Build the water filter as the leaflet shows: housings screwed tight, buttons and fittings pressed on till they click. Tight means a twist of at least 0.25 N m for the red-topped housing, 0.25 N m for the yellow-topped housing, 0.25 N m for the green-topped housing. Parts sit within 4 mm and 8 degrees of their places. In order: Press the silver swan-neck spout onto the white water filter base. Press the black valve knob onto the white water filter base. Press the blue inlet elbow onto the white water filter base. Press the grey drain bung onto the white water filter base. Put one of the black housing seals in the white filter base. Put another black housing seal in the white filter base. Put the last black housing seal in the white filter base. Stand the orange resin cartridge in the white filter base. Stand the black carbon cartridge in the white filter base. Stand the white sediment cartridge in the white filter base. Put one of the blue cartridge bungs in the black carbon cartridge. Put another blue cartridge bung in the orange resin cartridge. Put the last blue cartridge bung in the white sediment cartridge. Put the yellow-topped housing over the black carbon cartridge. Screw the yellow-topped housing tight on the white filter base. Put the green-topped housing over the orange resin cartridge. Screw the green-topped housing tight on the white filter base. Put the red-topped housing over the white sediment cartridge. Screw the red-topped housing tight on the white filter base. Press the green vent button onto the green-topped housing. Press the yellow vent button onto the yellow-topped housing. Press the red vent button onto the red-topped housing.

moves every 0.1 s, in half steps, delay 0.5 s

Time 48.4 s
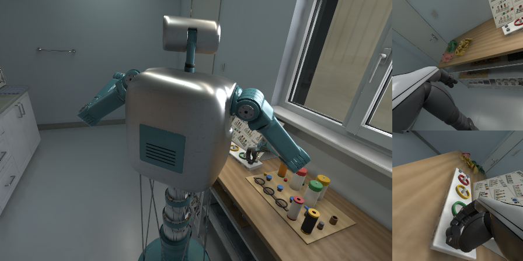C525 R596671513498600501477498597020t515527625i524561626m507563626e604605421 L411615560500600500461500408096t515512623i521394624m504394625e378598478

hold
hold
Rt501512497i499494498m500494498
Rt500501500i500499500m500499500
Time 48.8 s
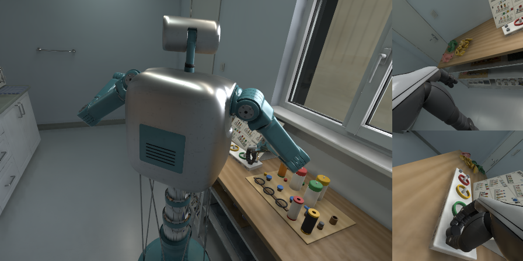C525 R596671513498600501477499597020t515527625i524561626m507563625e604605421 L411615560500600500461500408096t515512623i521394624m504394625e378599478

Rt500499500i500501500m500501500
R500496500t500498500i500501500m500501500
R500484494500502500500t500498500i499502500m500502500
R504468486500504500500t500498500i499502500m500502500
R511460461500512500500t500494500i499509499m500507499
R521458435500522500500t500496500m500507499
R524462414500528500500i500506500m500505500
R526466404500532500500
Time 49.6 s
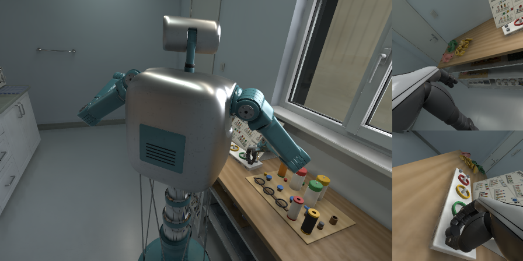C525 R596670513498600501478499597024t515525625i524564626m507565626e605604420 L411615560500600500461500408096t515512623i521394624m504394625e378598478

R526468401500536500500m499499500
R526470401498536501500i500499500
R524474411498530501500
R519478423500526500500e487448435
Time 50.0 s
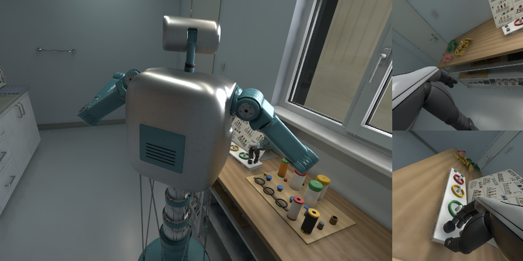C525 R599662503499600501489498599036t515521625i523572625m507573625e609597406 L411615560500600500461500408096t515512623i521394624m504394625e378599478

R520480428499526498500e455490423
R528478416497532500500e426510408
R538478406497536500500e406518406
R552488408497538500500e398528421
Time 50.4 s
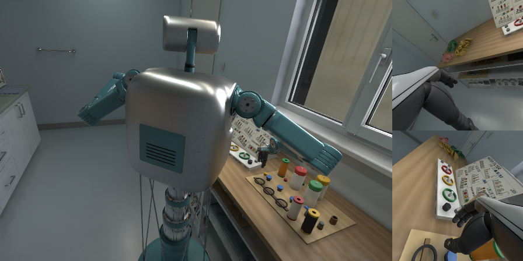C525 R605655482499600502514498599037t515521625i523573626m506572625e611580388 L411615560500600500461500408096t515512623i521394624m504394625e378599478

R563498414497538500500e399540444
R567502416499538498500e405544463
R570502416499538498500e411550479
R569502415497536500500e421554494
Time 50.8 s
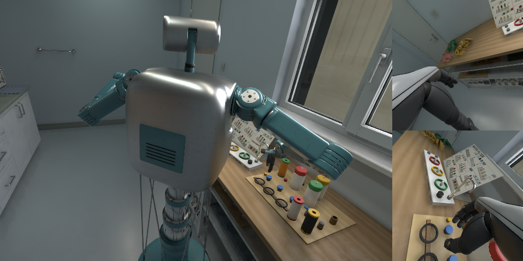C525 R610650466499600502535499594037t515521625i523572626m506572625e598580370 L411615560500600500461500408096t515512623i521394624m504394625e378599478

R566506417497536500500e442540500
R566516420499536498500e467522502
R562528428499532498500e483514504
R550546441499526498500
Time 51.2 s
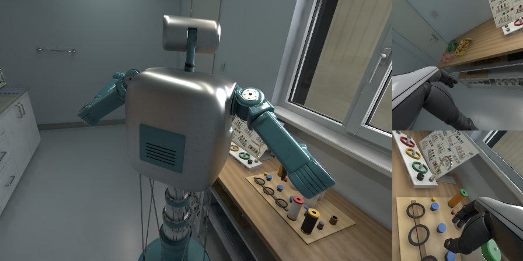C525 R623649447500600502559499581037t515521625i523572626m506572625e577588361 L411615560500600500461500408096t515512623i521394624m504394625e378598478

R536558459499518498500
R519560476500510500500
R508548491500504500500
R502528499
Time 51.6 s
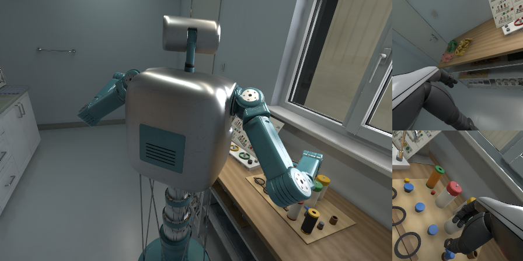C525 R637651429500600501578500562037t515521625i523572626m506572625e569594362 L411615560500600500461500408096t515512623i521394624m504394625e378598478

hold
hold
hold
R499516498t500504500i500496500m500496500
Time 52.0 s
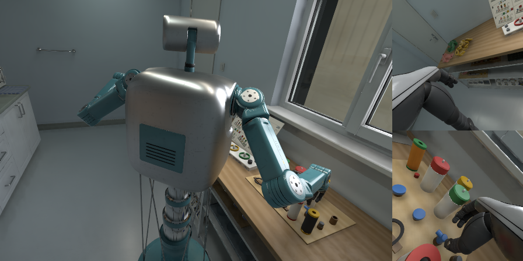C525 R644663421499600501585500553037t515521625i523572626m506572625e568598365 L411615560500600500461500408096t515512623i521394624m504394625e378598478

R499534496499500498500t500508498i500496499m500497499
R499538496t500503500i500498500m500498500
R500532500t500506499i500497499m500497499
R500524500499498498500t501512497i500493499m500494498
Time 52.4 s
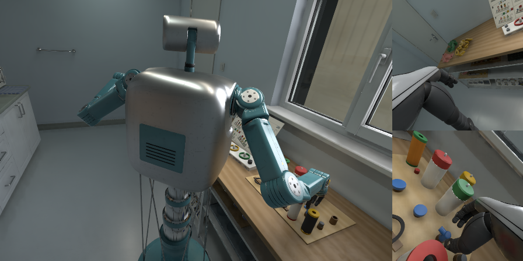C525 R644665422500600501585500553037t515521625i523572626m506572625e568599365 L411615560500600500461500408096t515512623i521394624m504394625e378598478

R498516501t500502500i500499500m500499500
R500508500t500495501i500502501m500502501
Rt499492502
hold
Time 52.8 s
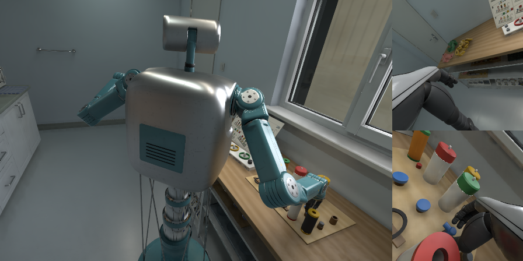C525 R644672421500600500585500553028t515526624i523569625m506569625e568602367 L411615560500600500461500408096t515512623i521394624m504394625e378598478

R500500500
Rt500503500i500497500m500498500
Rt500506500i500494500m500496500
Rm500496500
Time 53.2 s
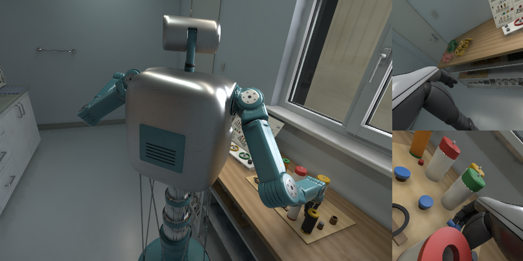C525 R644674421501600500584499554026t515527624i523568625m506568625e568602368 L411615560500600500461500408096t515512623i521394624m504394625e378598478

Rt500505500i500494500m500496500
Rt500504500i500494500m500496500
Rt500504500i500494500m500496500
Rt500499500i500499499m500495500
Rt500499500m500495500
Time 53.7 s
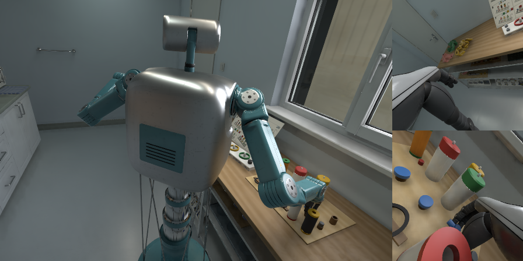C525 R644674421501600500584499554019t515530624i523563626m506565625e568602368 L411615560500600500461500408096t515512623i521394624m504394625e378598478

R500498500i500500499m500495500
R500476500m500495500
R500452500t501509498i500497500m500498499
R497428503t501514496i499495499m500497498
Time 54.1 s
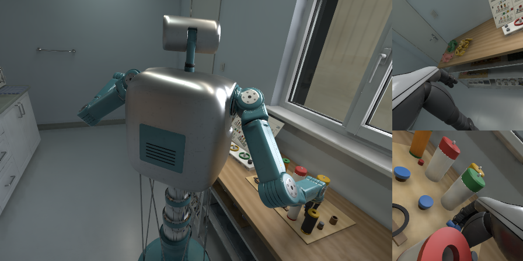C525 R644674421501600500584499554013t515532625i524559626m506560625e568602368 L411615560500600500461500408096t515512623i521394624m504394625e378598478

R494418508t501512497i499497499m500498498
R484438521t501511497i499495498m500496497
R472466538t501512497i499494498m500494497
R454488560500498500500t501512496i499493498
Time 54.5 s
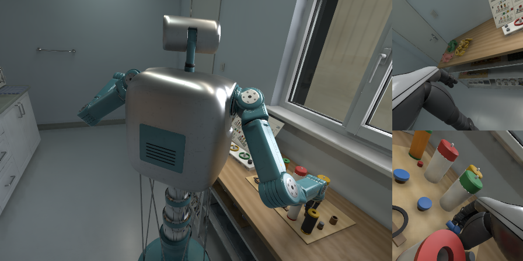C525 R644669421501600500584499554012t515531625i524559625m506557626e568600366 L411615560500600500461500408096t515512623i521394624m504394625e378598478

R439500579
R430502587500498503500t501513495i498493497
R430502587500496503500t501515495i498492497m499493497
R431504588500496500500t501517494i498491497m499492496
